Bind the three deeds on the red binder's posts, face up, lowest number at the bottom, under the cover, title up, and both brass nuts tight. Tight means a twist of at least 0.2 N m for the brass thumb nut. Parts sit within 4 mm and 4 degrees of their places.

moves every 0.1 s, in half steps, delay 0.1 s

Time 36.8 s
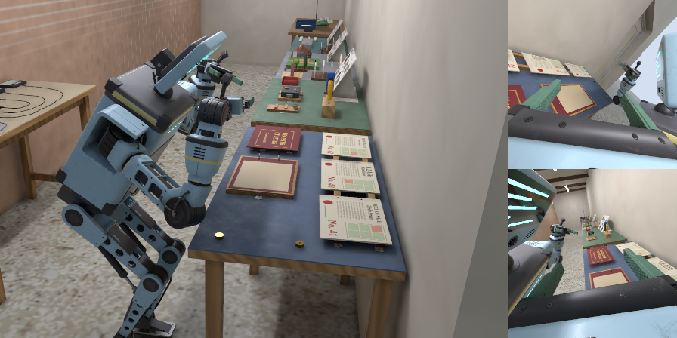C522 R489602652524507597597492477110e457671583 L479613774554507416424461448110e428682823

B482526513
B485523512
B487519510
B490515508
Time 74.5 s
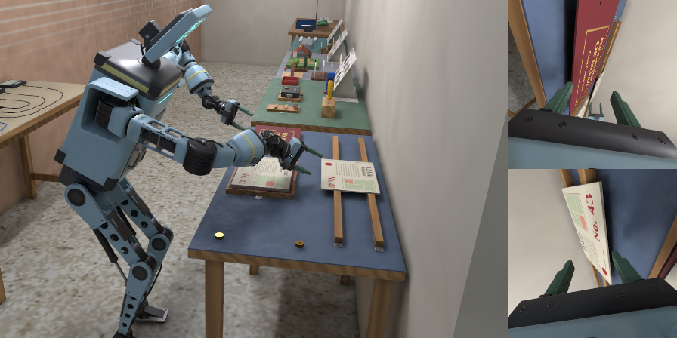C522 R567672688588544520454589506070e464642621 L500673807584532457534406496070e410595855

R512504525
R507502510
hold
hold
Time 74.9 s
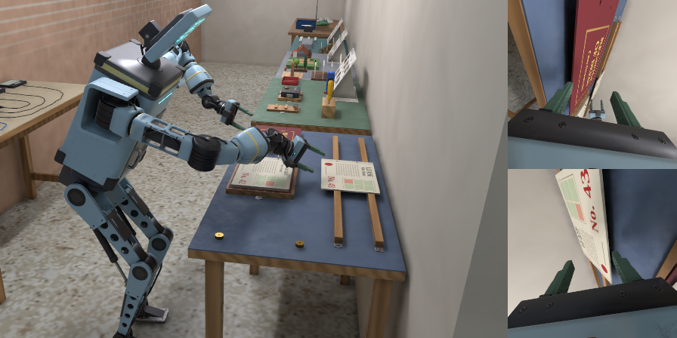C522 R569672694587544520454589506070e466642629 L500673807584532457534406495070e410595855

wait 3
R500500498
R500500496
hold
hold
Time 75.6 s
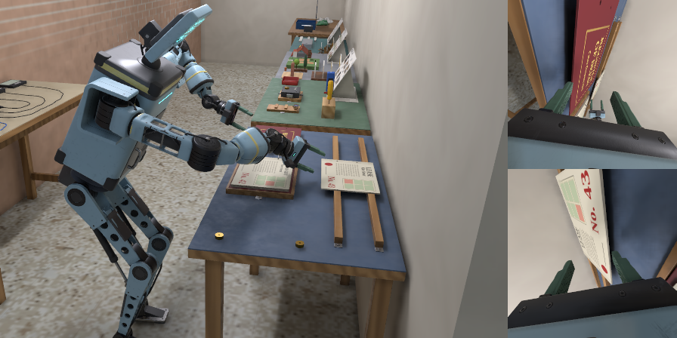C522 R569672693587544520454589506070e466642629 L500673807584532457534406496070e410595855

hold
R504506504502500498500
R510514505502498496500
R519522509501498492500
R527524510501500488500
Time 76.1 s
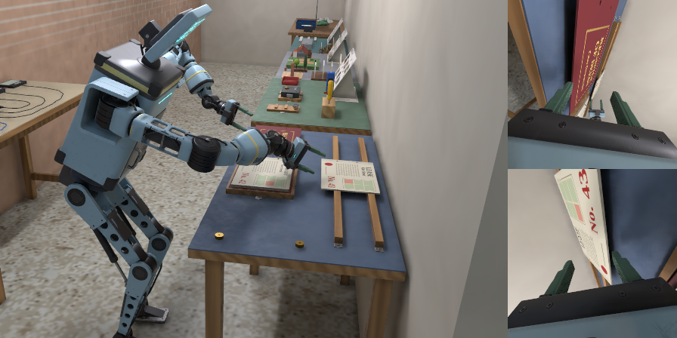C522 R570674694588543521455589506070e466643630 L500673807584532457534406496070e410595855

R533522514499500486500
R537514512499500484500
R539506511499500482500
R539502509499500484500
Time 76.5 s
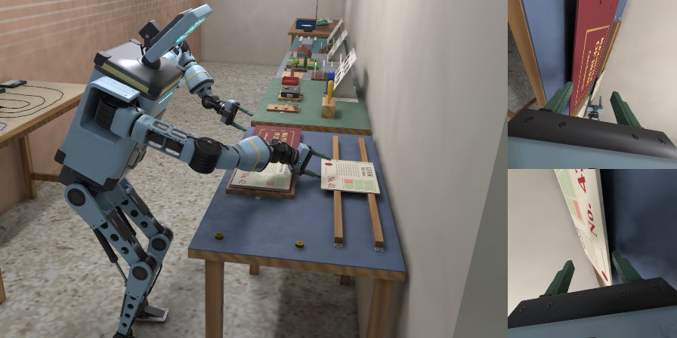C522 R577678696592534521464593506070e466648639 L500673807584532457534406496070e410595855

R529500508499500488500
R518500505499502492500
R508500503
R502500502500500498500
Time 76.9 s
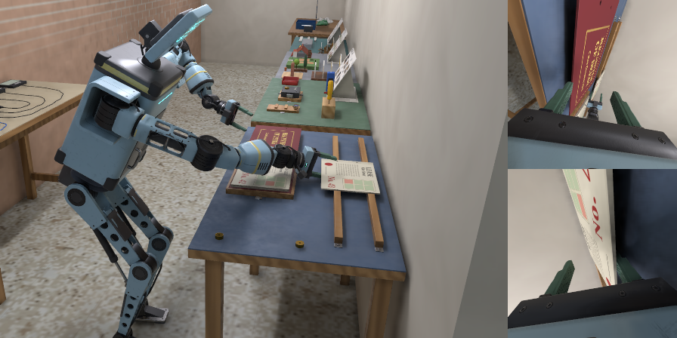C522 R584679697595526520473596505070e466649650 L500673807584532457534406496070e410595855

hold
hold
R500496500500500500460
R500494500500500500460
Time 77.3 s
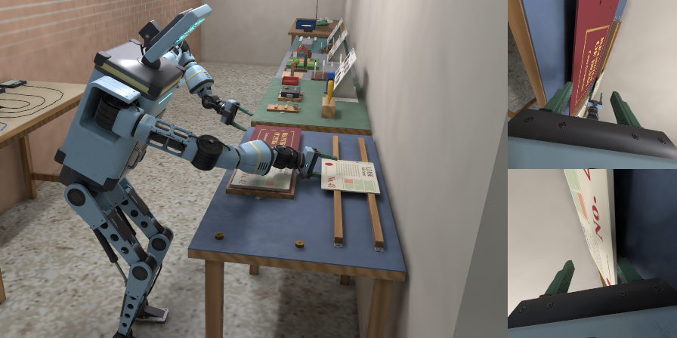C522 R584679697595525520474596505070e466650650 L500673807584532457534406495070e410595855

R498490498500500498460
R498486498500502498460
R498486498500502498460
R498484500
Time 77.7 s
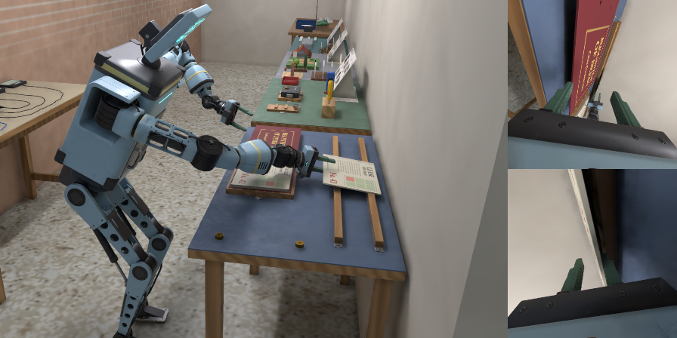C522 R584677697595524519474597505026e466649649 L500673807584532457534406496070e410595855

R498486500
R496488500498500498500
R496484500498500494500
R494480500497500490500
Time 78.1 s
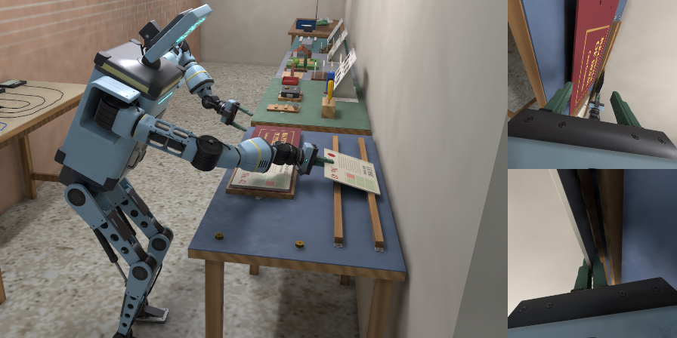C522 R583675697595523519475597504005e466649647 L500673807584532457534406496070e410595855

R482474501497498486500e494510474
R464470502497498482500e487518457
R436474500499500482500
R412482500499500486500
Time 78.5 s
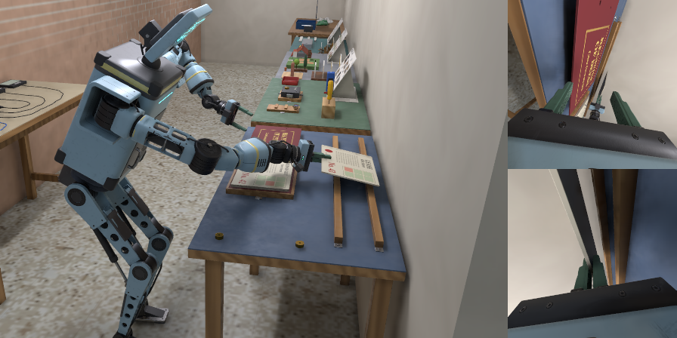C522 R579669697597515519484599502005e465651641 L501673807584532457534406496070e410595855

R400484499499500490500
R396486501499500492500e468530438
R396488501500500494500e468526446
R396490501e467524452
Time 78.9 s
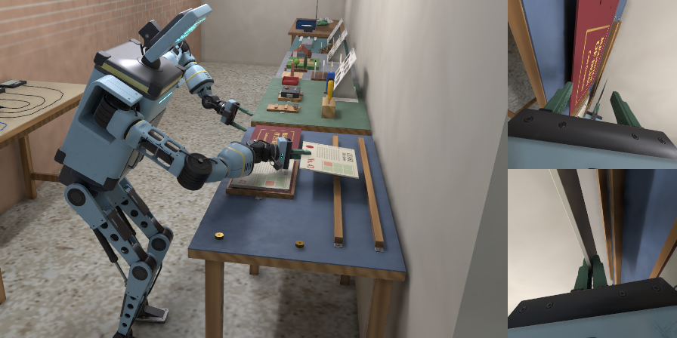C522 R558666697598509518491600501005e458659627 L500673807584532457534406496070e410595855

R396492499500498496500e465524458
R394496499e464526464
R394500501e464528472
R394504501e464528478
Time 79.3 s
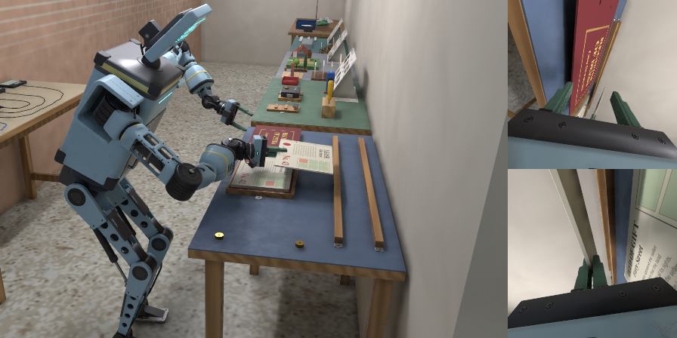C522 R535664698598507518493600501005e450664618 L500673807584532457534406496070e410595855

R398512501e463530480
R404520498e461532485
R416524500e463530490
R430528501e466528494
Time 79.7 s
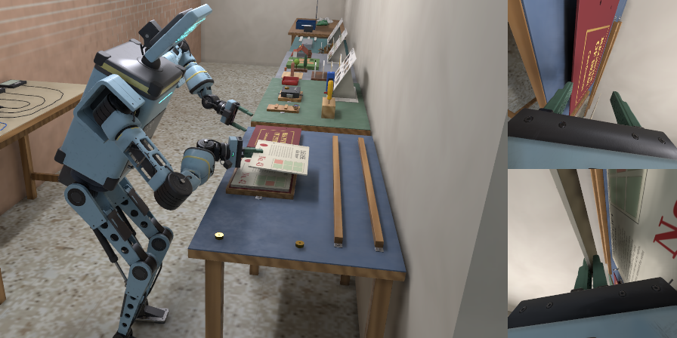C522 R513667698598507518493600501005e442670613 L500673807584532457534406496070e410595855

R452524499e474520496
R472518500e482512497
R486508501e492506501
hold
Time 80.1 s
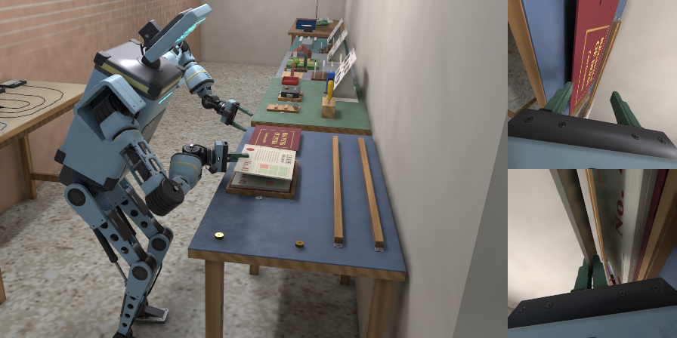C522 R502672698598507518493600500005e436675612 L500673807584532457534406496070e410595855

hold
hold
R500498500502500498500
hold
R500502500
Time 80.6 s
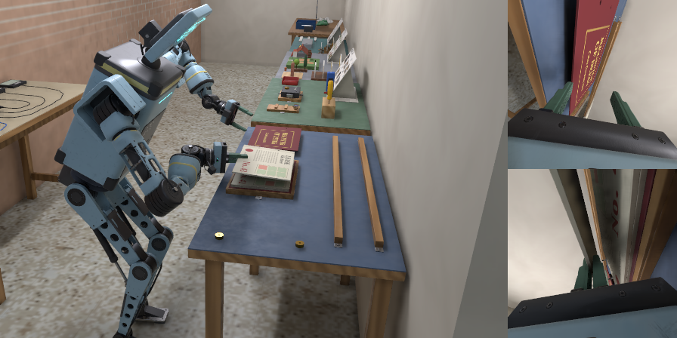C522 R501672698598507518493600501005e436675612 L500673807584532457534406496070e410595855

R500504500500502500500
R500508500
R500508502502502500500
R500512502
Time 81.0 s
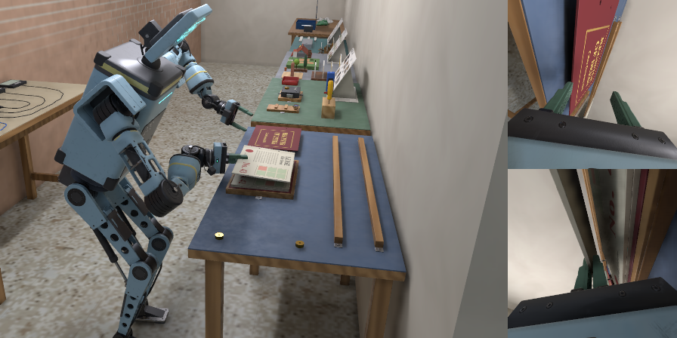C522 R501673698598507518492600502005e435676613 L500673807584532457534406496070e410595855

R500512500
R500514500
R500512500
R500510500
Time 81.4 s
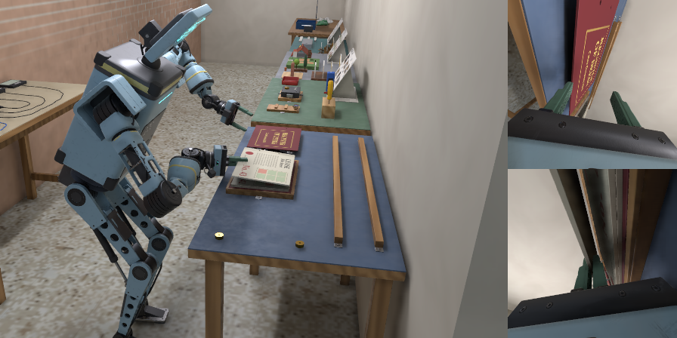C522 R501676698598508517492600502005e434677613 L500673807584532457534406496070e410595855

R500506500
hold
R500500500
hold
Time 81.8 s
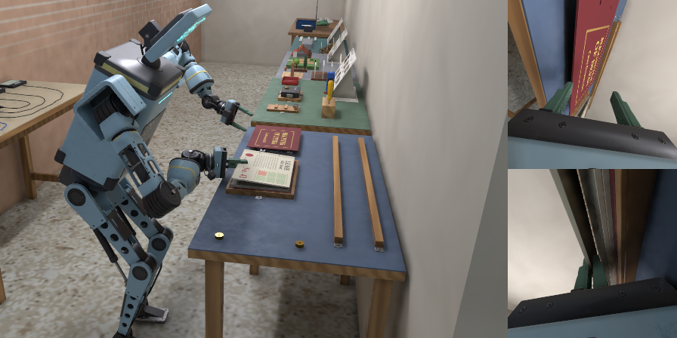C522 R501678698598508517492600502005e434677613 L500673807584532457534406496070e410595855

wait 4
R500498502
hold
R500498500
hold
R500500500500500500510
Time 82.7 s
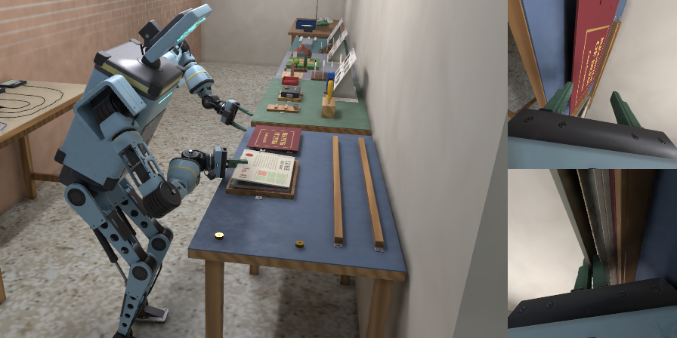C522 R501678698598508517492600502005e434678614 L500673807584532457534406496070e410595855

R500500500500500500509
hold
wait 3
R498498498
R491498493
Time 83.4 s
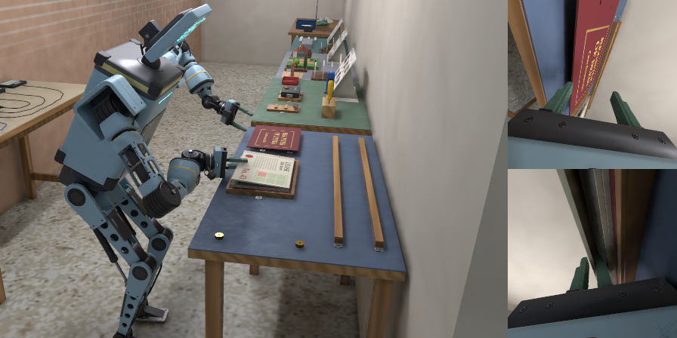C522 R501678698598508517492600502014e434678614 L500673807584532457534406496070e410595855

R485500485
R474500476
R466500468e480492467
R464500464
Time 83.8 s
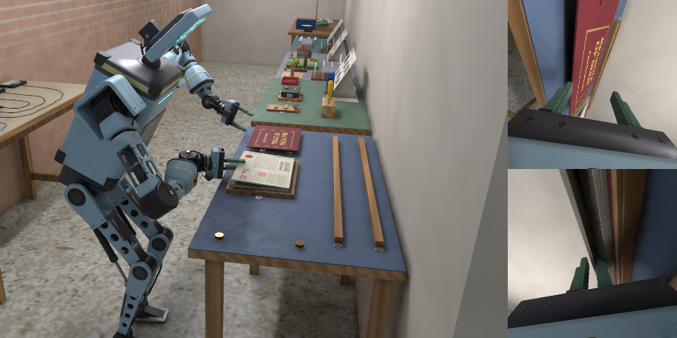C522 R498678695598508517492600502014e431677610 L500673807584532457534406496070e410595855

R464498464
R466492464
R472482464
R491468462500500502500
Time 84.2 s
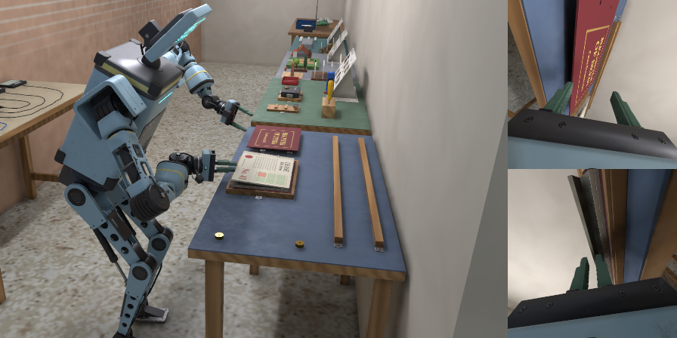C522 R490677688598508517492600502014e425675602 L500673807584532457534406496070e410595855

R513460459498502506530
R549464457495504512500e526450468
R577476453491504519500e540438469
R590484442488504525500e536428466
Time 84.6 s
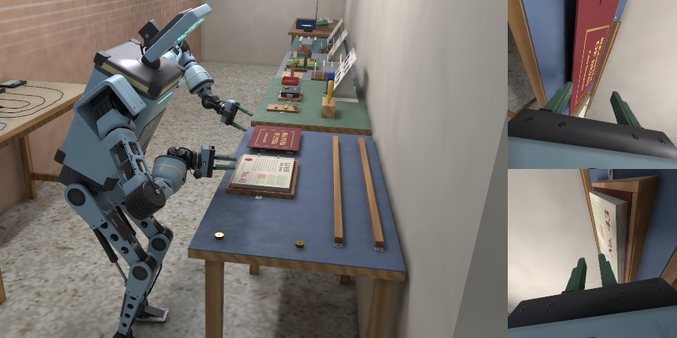C522 R493670679598513516487599501031e426668595 L500673807584532457534406496070e410595855

R587490428486504531500e526424462
R576494413484504533500e513418457
R564500400482504535500
R547502389482504537500
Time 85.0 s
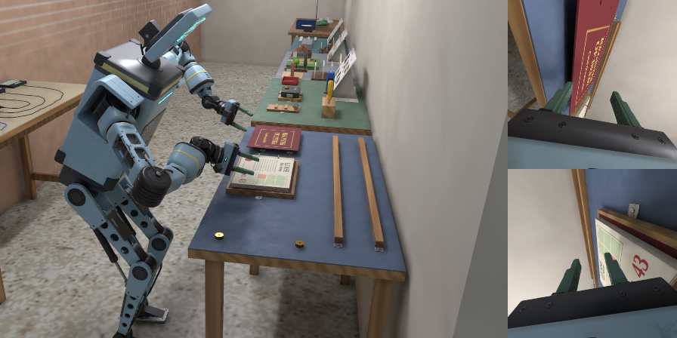C522 R511667664593534511466594492044e432652587 L500673807584532457534406496070e410595855

R534504383483504539500
R524506380483502539500
R516508379482500537500
R510508377482500537500
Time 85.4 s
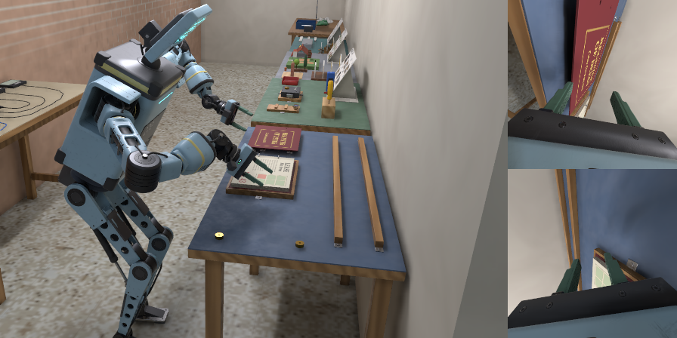C522 R519668639580560502442579481044e427636578 L500673807584532457534406496070e410595855

R504508377482500537500
R502508378482498537500e485462487
R500510378482496537500
R498508380482496537500
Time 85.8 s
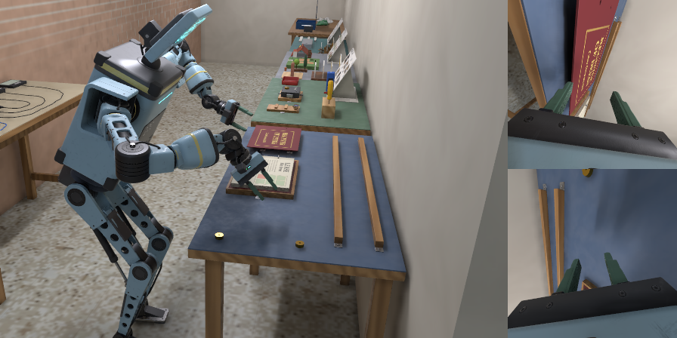C522 R520669612561579494423558472044e422627574 L500673807584532457534406496070e410595855

R496508386484496535500
R497504398486496531500
R496502414490496525500
R496502438491498519500
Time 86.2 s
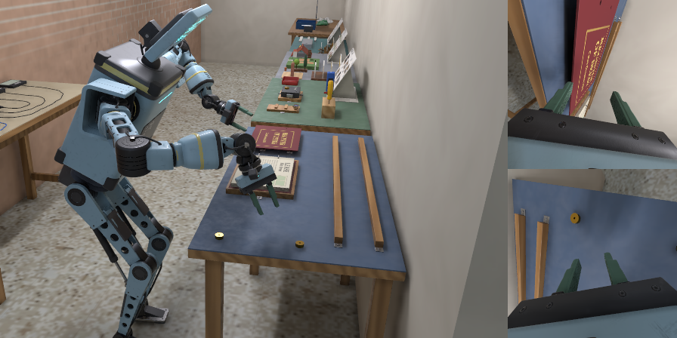C522 R520671587540591486412533465044e424624574 L500673807584532457534406496070e410595855

R499500460493500511500
R501500482496500506500
hold
hold
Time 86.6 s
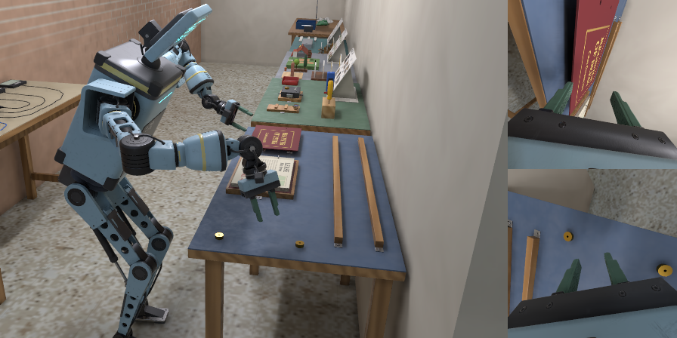C522 R519671577531594483410523462044e427623575 L500673807584532457534406496070e410595855

hold
L504506496
L510516493500498498500
L517526489500498496500
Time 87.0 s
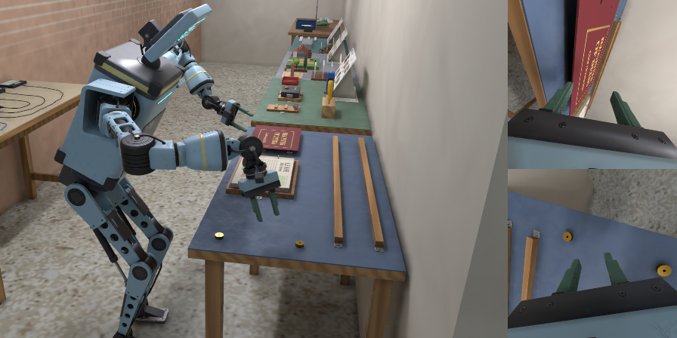C522 R519671577530594483410522462044e427623575 L501674807584532457533406495070e411596855

L525532484500500496500
L531528480500500494500
L535518480500500494500
L537508482500500494500
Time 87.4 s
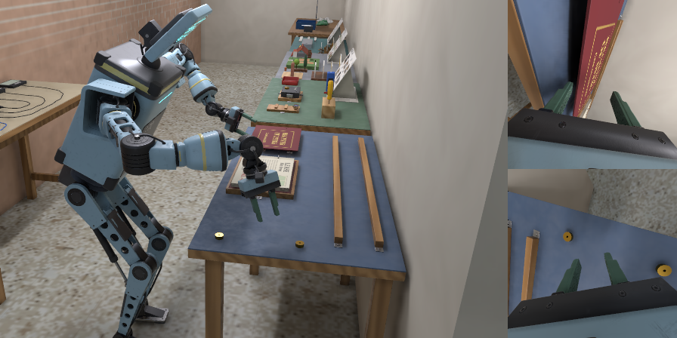C522 R519671577530594483410522462044e427623575 L507680803586529457530405496070e415606857

L537504484500500494500
L529502486
L521500491500500498500
L510498495500500498500
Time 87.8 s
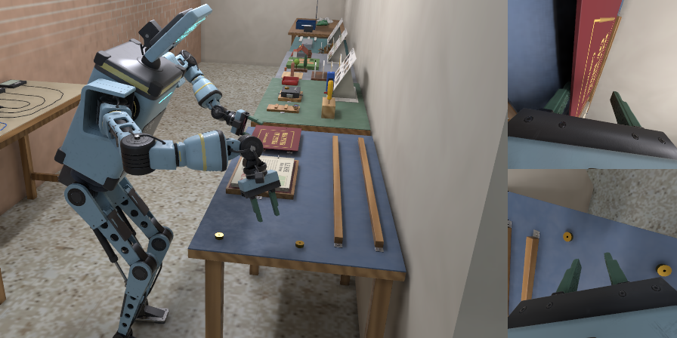C522 R519671577530594483410522462044e427623575 L514681799587526457527404496070e419614857

L502500498
hold
hold
L498498500500500500460
L498496500500500500460
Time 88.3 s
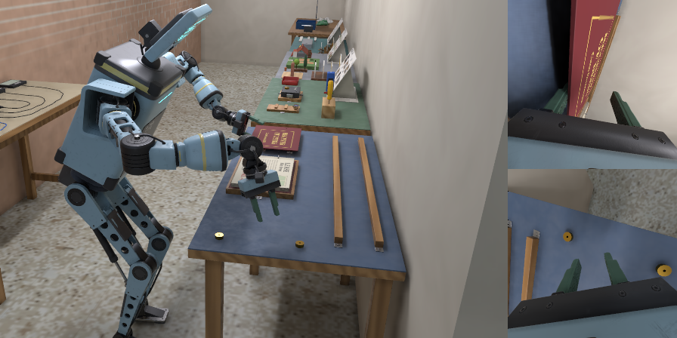C522 R519671577530594483410522462044e427623575 L514680799587525457526403496070e419615857

L498490500500500498460
L498486500500500498460
L498486500500500498467
L498486500
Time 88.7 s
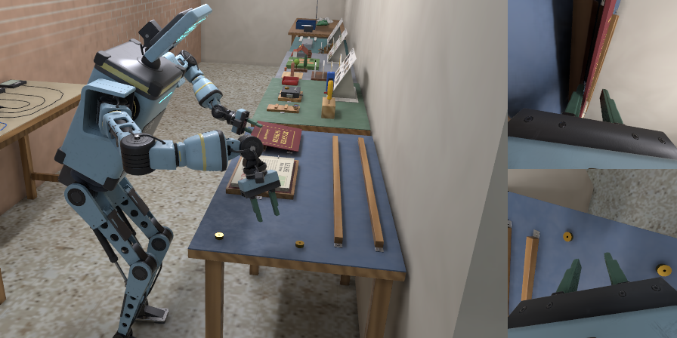C522 R519671577530594483410522462044e427623575 L514679799587524457525403496030e419614857

L496486500
L496486502500500498500
L496486500498500494500
L496482498497500490500
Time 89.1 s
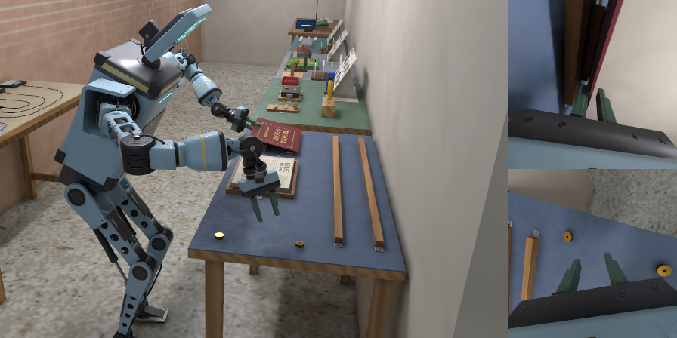C522 R519671577530594483410522462044e427623575 L513676799587523457524403497009e418612857

L495476486499500486500
L494472470499500484500
L494478440499500486500
L494486414499500488500
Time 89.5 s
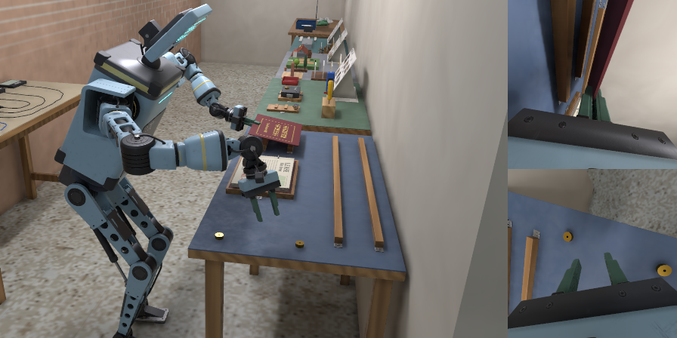C522 R519671577530594483410522462044e427623575 L512671796589515457516401498004e418612857

L495492400497500490500
L495494396497502492500
L495494392499502492500
L493494392499502492500
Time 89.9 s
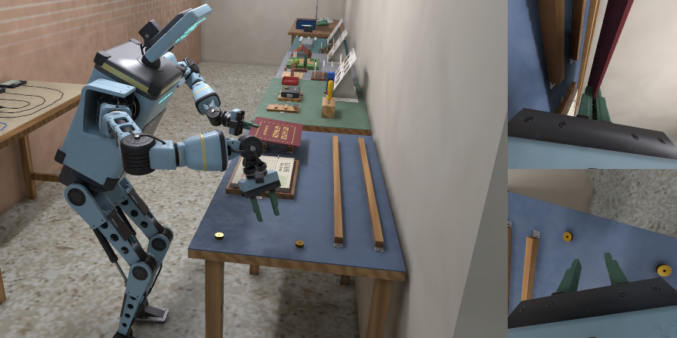C522 R519671577530594483410522463044e427623575 L511669776590509457510400499004e424625855

L493494392
L493494394e555588452
L491496394e558586442
L491498392e558588430
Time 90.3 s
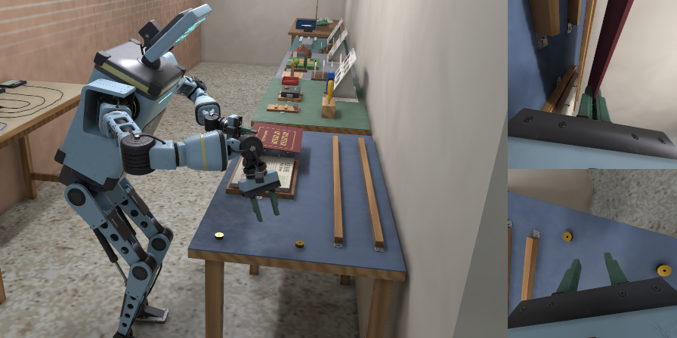C522 R519671577530594483410522462044e427623575 L509669753590507457507400499004e434646847

L489500393e555586420
L487500395e550580412
L485502395e544574405
L485504397e537566399
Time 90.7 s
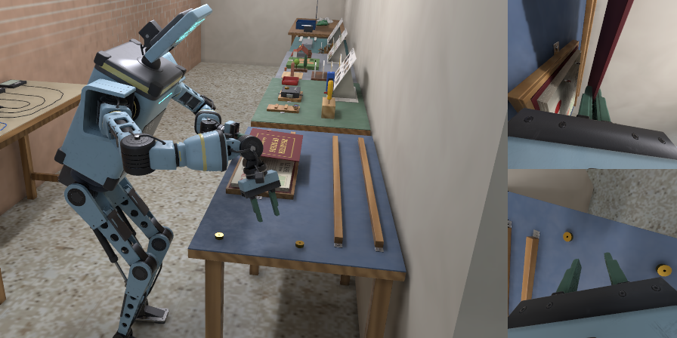C522 R519671577530594483410522463044e427624575 L506669730590507457507400499004e446664830

L483508399e527558400
L480512405e520550402
L480516417e510540415
L481516431e503532430
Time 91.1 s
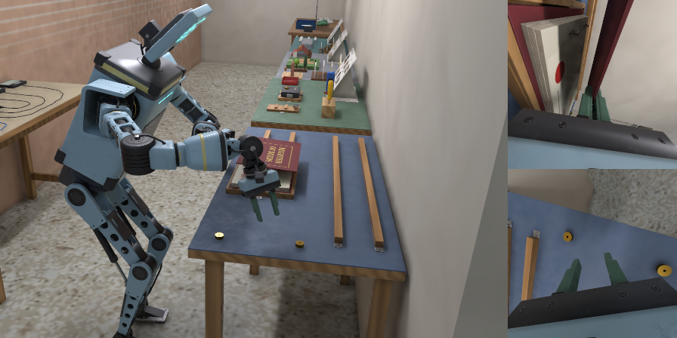C522 R519671577530594483410522463044e427623575 L502670708590507457507400499004e452677809

L485512449e501520448
L490510467
L495504484
hold
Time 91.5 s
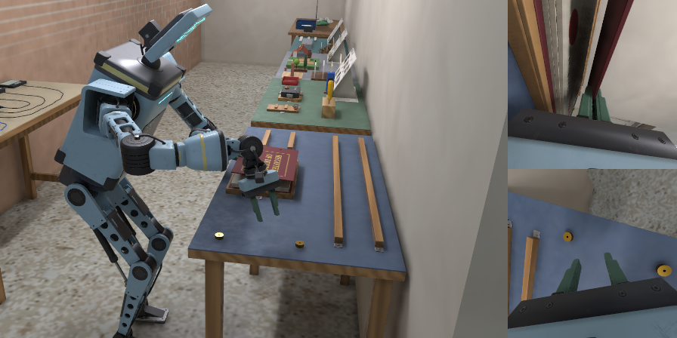C522 R519671577530594483410522463044e427623575 L499673696590507457507400499004e453682797

L500498500
hold
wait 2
L498500500500498498500
L496504498
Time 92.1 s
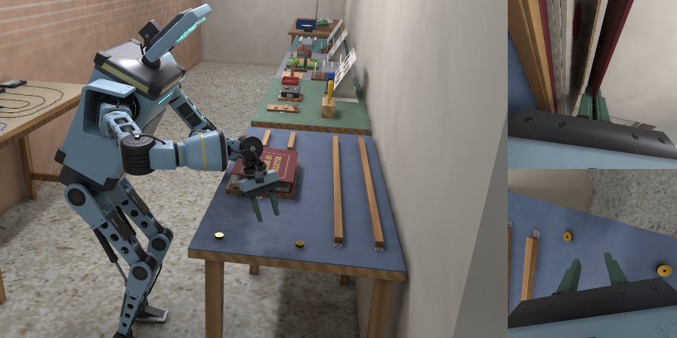C522 R519671577530594483410522462044e427623575 L499674696590507457507400499004e452683796

L494510496
L492512497
L494514498502500498500
L498514498
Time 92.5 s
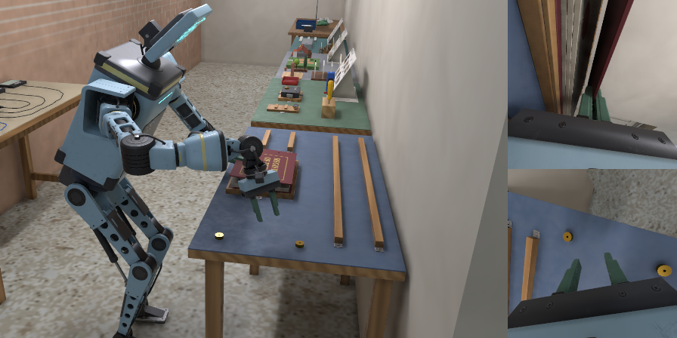C522 R519671577530594483410522462044e427623575 L497676695590507457507400499004e451684795

L500512500
L500508500
L500504500
hold
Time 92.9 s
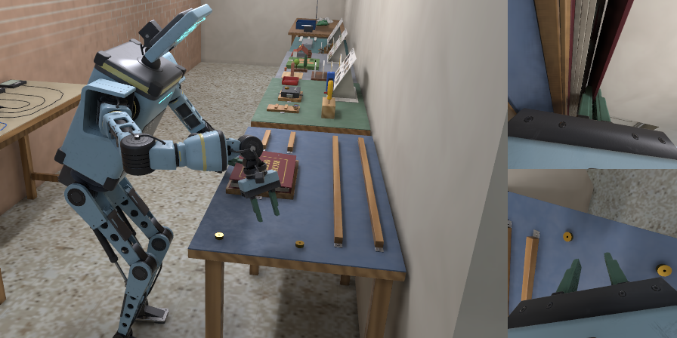C522 R519671577530594483410522462044e427623575 L497678695590507457507400498004e450684795

hold
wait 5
L500498498500500500510
L500498498500500500509
L500498500
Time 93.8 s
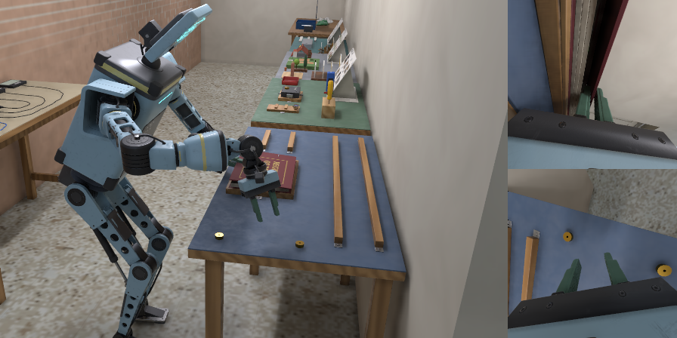C522 R519671577530594483410522462044e427623575 L497678695590507457507400498013e450684795

R500502500
hold
L500500500
L496498494
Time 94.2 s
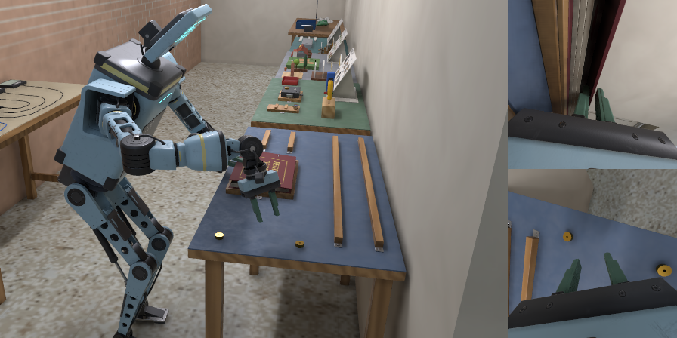C522 R519671577530594483410522462044e427624575 L497678695590507457507400498012e450684795

L489498487
L480498473
L471498462e497512458
L467498452e495514448
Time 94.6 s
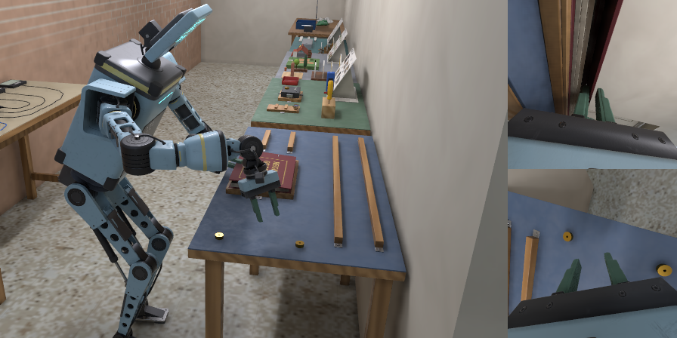C522 R519671578530594483410522462044e427624575 L494678691590507458507400498013e450686792

L465498448e490516445
L465500450500500502500e486514445
L467500456500498506500e487512449
L472500466501498514487
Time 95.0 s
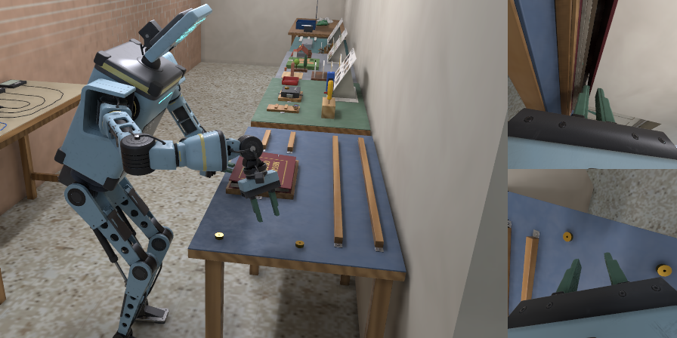C522 R519671577530594483410522462044e427623575 L487677681590508458508400498013e447689781

L483502481504498526500
L492500497504496536500
L496500506505496542500
L496498506505496538500
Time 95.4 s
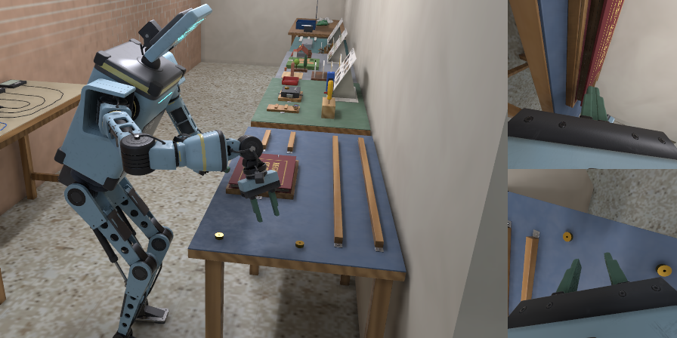C522 R519671577530594483410522462044e427623575 L483677677587528460529404496000e445691772

L496498504504496530500
L496500504503498518500
L498500502501498508500
hold
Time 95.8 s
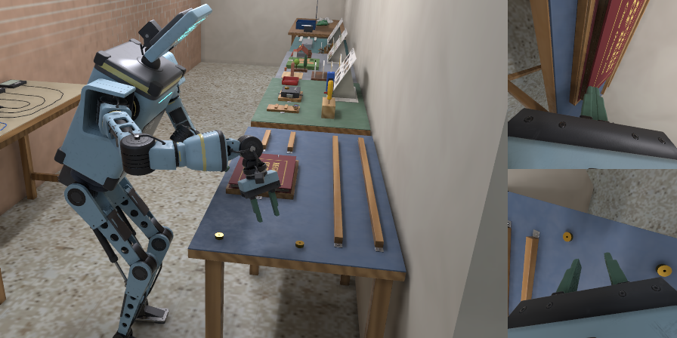C522 R519671577530594483410522462044e427623575 L482677678581545463546412494000e443691766

L502500500500500500500
hold
hold
hold
L502504502
